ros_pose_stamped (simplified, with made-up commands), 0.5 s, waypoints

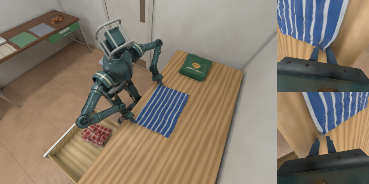R 339 -258 832, 51 0 -86, 86 -1 51, 24. L 345 253 827, 51 0 -86, -86 0 -51, 24. Base. Camera 646 -567 1902, -34 46 -82, 83 55 -4
right_pose: {position: {x: 0.3393, y: -0.2582, z: 0.8322}, orientation: {x: 0.685, y: 0.679, z: 0.186, w: 0.188}}
right_gripper: {position: 0.0241}
left_pose: {position: {x: 0.3449, y: 0.2531, z: 0.8267}, orientation: {x: -0.682, y: 0.683, z: -0.185, w: 0.187}}
left_gripper: {position: 0.0237}
base: {forward: 0.0000, left: 0.0000, turn_left: 0.000}

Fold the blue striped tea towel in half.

right_pose: {position: {x: 0.3538, y: -0.2927, z: 0.8567}, orientation: {x: 0.696, y: 0.692, z: 0.134, w: 0.138}}
right_gripper: {position: 0.0300}
left_pose: {position: {x: 0.3601, y: 0.2862, z: 0.8525}, orientation: {x: -0.693, y: 0.694, z: -0.136, w: 0.137}}
left_gripper: {position: 0.0297}
base: {forward: -0.0002, left: 0.0000, turn_left: 0.000}
